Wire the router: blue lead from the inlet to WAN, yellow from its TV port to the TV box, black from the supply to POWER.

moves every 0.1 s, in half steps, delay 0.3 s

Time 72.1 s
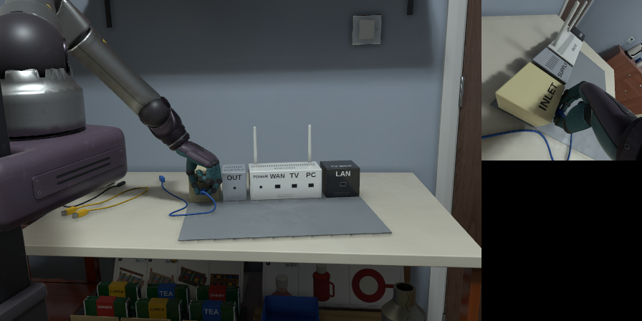C513 R473583535496600505600504502011t515533624i524559625m506559625r490540565l479539559e399467491

Ri497484493r500500497l501501497
hold
Rr500500497
R500496502r500501497l500500498
R500496506
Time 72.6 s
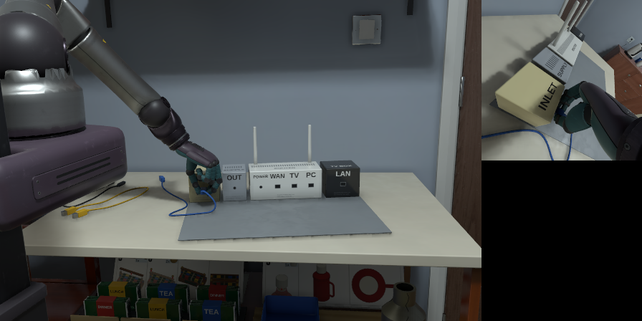C513 R473583535496600505600503502009t515535624i525558625m508559625r490540561l479540555e399467491

R501496508
Rr500501498l500501498
hold
hold
R499496508502500500500r499501499l500501499
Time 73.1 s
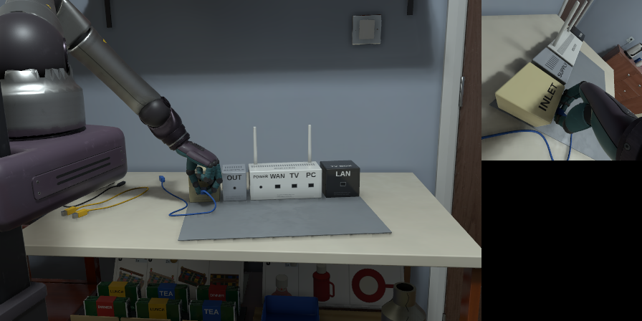C513 R474583535496600505600503502009t515535624i525558625m508559625r490541558l479540552e399468491

R497496512502502500500
R495494514502504500500
R495494514502506500500
R493494515502506500500
R493494515504506502500
hold
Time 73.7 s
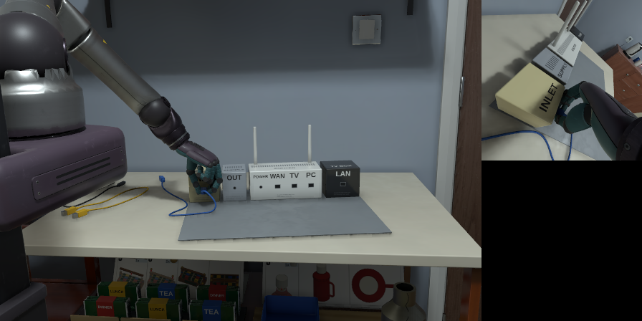C513 R474583536497600504600503500009t514535624i524558625m507559625r490542556l478542551e399469491

R495496512504500502500t508534483m498482491r500501500
R497496512502492500500
R499496512502486500500
R497494514504490500500
R495494512504496502500
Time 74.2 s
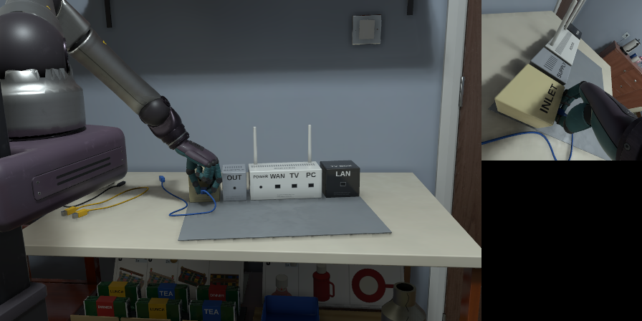C513 R473583536497600504600503497009t513535624i524558625m511559625r490543556l478542551e399469491

R495494512504502502500t510534483m494481490
hold
hold
hold
R493494515
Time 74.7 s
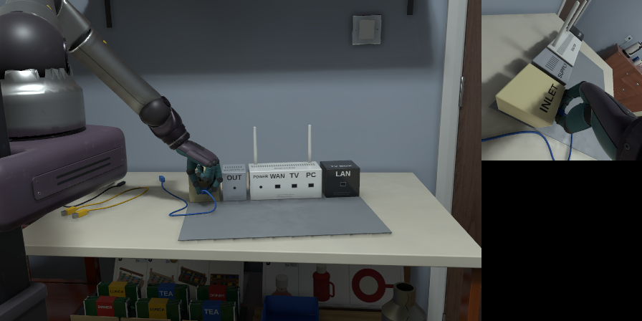C513 R474583536496600504600504499009t514535624i524558625m511559625r490543556l478542551e399468491

R493494516502500500500
R491492517502504500500
R489492517504508500500t511534483
R489492517504508500500
R491494515
R493496515504500500500
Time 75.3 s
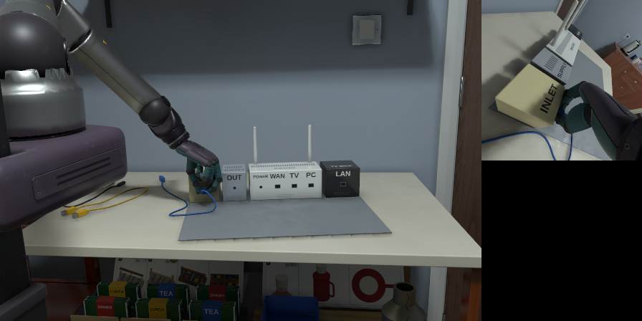C513 R473583536497600504600503496009t514535624i524558625m510559625r490543556l478542551e399469491

R497496512504494502500
R499496512504488502500
R501494512502484502500t512534482m495480489
R501494512502484500500
R501492512502488500500
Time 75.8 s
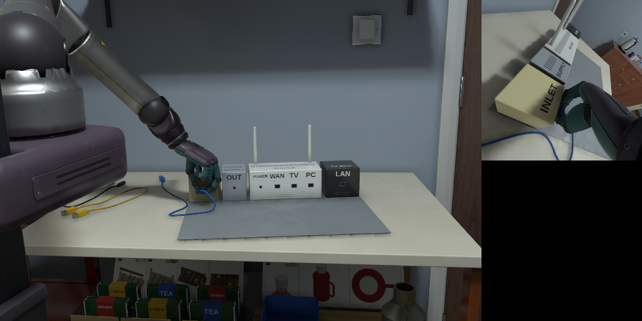C513 R473583536497600504600503497009t514535624i524558625m510559625r490543556l478542551e398469491

R499492510504496500500t512535482m500484492
R497492510504502500500
R497492510504506500500
R495494512502506500500m498483491
hold
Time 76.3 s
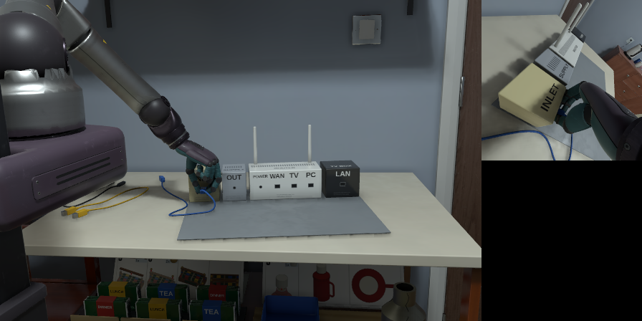C513 R473583536497600504600503501009t515535624i524558625m508558625r490543556l478542551e399468491

R497494512m496482490
R497494512504500502500m495481490
hold
hold
Rt512535482m499483492
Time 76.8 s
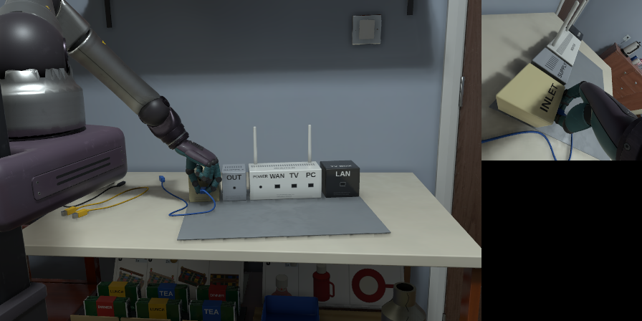C513 R473583536497600504600503498009t515534624i525558625m509558625r490543556l478542551e399469491

Rt510527488i497488495m500488494
R499494508t504510497i499496498m501496498
R498494504t500499500i500501500m501501500
R500496498502492500500t500497500i501503500m501503500
R501498490502482498500t500496500i501503500m500503500
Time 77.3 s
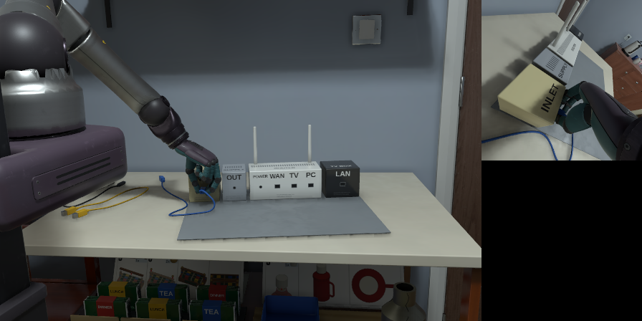C513 R473583537497600505600504499011t514534624i524560625m504559626r490543556l478542551e399469491

R503500480502474498500
R504502474504468498500
R506502472504464498500
R506504472504464496500m501500499r500499502l500499501
R506502476502468496500i499500500r500500504l501498505
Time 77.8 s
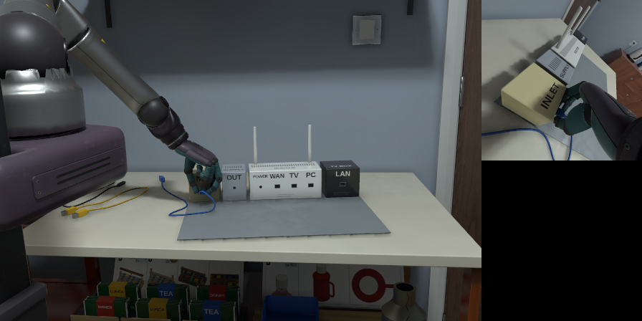C513 R473583536497600506599502510018t514530624i525563625m504563626r490543556l478542551e399466490

R505502480502476498500t501500500m501501500r500499505l500499504
R503500486502484500500r500499503l500500504
R501500492m501501500r500497504l500499504
Rl501499504
Rr500499503l501499503
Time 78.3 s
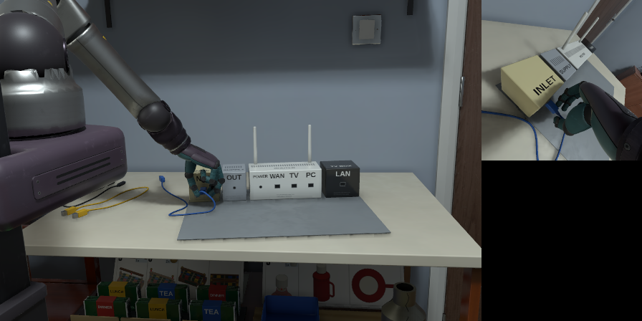C513 R474584531498600507595500531019t515530624i524563625m506564625r490542561l478540555e401463490

Rr500500502
hold
Rr500500501
hold
Rt500504500i500496500m500496500
hold
R502498498500500498500m500496500
Rt500504500i500501500m500496500
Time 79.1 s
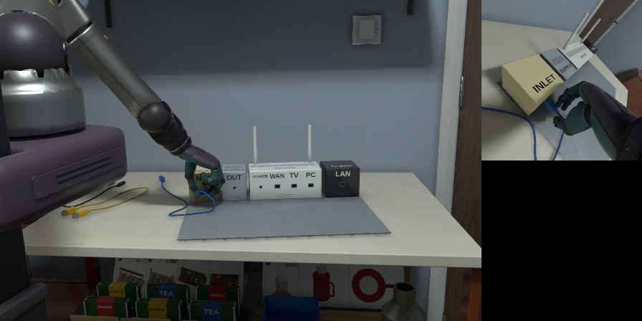C513 R474584531497600507595500532017t515531624i524562625m506563625r490540565l479539559e402463490

Rm500496500
Rt500504500m500496500
R500500502t500504500m500495500
R500498506t501505500
R501498508t501505500m500495500
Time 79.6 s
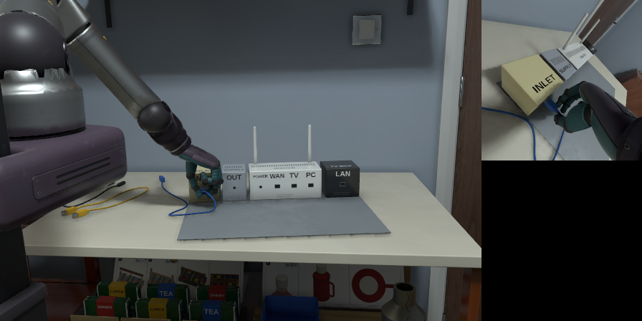C513 R474584531498600507595499531009t514535624i524562625m506556625r490540565l479539559e401464490

Rt501501500m500495500
Rt501502499m500499500
Rt502517494i499492498m499494496r500501499l500500499
Rt504531487i498486495m499489492r500500497l501500498
Rt506539480i497482493m498484490l501500497
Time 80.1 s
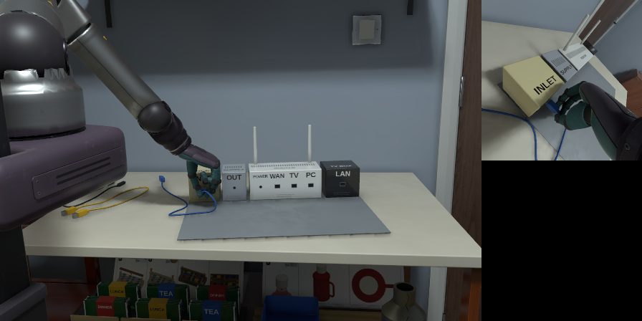C513 R474583532498600507595499531006t514535625i524562625m506551626r490540565l479539559e401464490

Rr500500497
Rt505536481m496485491r500500497l501500497
Rr500500497
Rr500500497l500501498
R498498504500500502500r500501497l500500498
